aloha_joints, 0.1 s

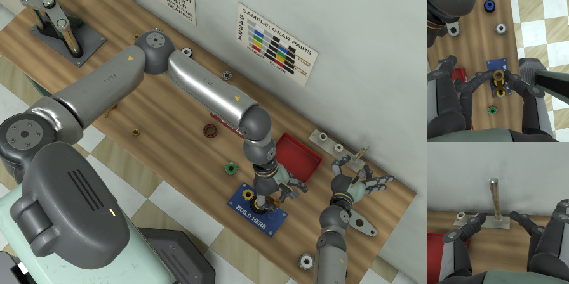R joints 43 40 -77 76 9 -15 156, 742 -190 107, 85 31 -42, 34 -94 -1, 43, tips 0 -31 145, 23 101 131, 0 29 147, -23 100 132. L joints 77 14 -91 96 -62 -7 167, 465 -128 197, -1 -44 -90, -100 2 0, 14, tips 0 18 145, 23 -78 145, 0 -14 147, -23 -78 145. Torso joints 875. Base. Camera 154 -229 1448, 22 26 -94, 76 -65 0
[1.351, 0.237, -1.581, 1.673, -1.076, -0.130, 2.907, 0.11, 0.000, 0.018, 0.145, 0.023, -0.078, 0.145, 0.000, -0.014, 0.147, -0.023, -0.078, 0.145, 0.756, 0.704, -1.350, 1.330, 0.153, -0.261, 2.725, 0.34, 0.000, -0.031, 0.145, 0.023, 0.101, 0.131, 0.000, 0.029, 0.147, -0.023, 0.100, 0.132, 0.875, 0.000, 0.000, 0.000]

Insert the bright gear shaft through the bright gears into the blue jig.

[1.309, 0.233, -1.549, 1.681, -1.091, -0.199, 2.959, 0.00, 0.000, 0.001, 0.138, 0.023, -0.078, 0.145, 0.000, 0.010, 0.135, -0.023, -0.077, 0.145, 0.757, 0.703, -1.354, 1.329, 0.155, -0.260, 2.720, 0.34, 0.000, -0.032, 0.145, 0.023, 0.103, 0.128, 0.000, 0.029, 0.147, -0.023, 0.104, 0.128, 0.875, 0.000, 0.000, 0.000]
